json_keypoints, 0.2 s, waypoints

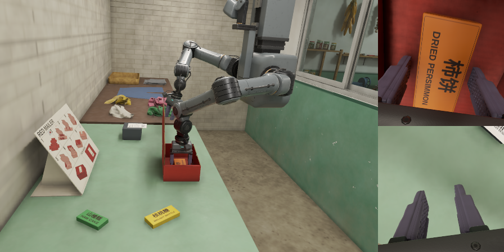R 444 -241 152, 26 -3 -97, 57 -80 18, 37. L 458 138 19, 0 0 -100, 99 -14 0, 78. Base. Camera 777 1308 643, -27 -91 -32, -96 26 7
{"right": {"points": [412.9, -236.9, 267.8, 427.3, -218.0, 146.8, 460.0, -263.6, 157.0]}, "left": {"points": [457.8, 137.4, 139.0, 506.1, 130.9, 18.9, 409.5, 144.6, 19.0]}, "base": [0.0, 0.0, 0.000]}

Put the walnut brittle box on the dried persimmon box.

{"left": {"points": [457.6, 137.4, 145.5, 506.0, 130.8, 25.5, 409.4, 144.6, 25.5]}}
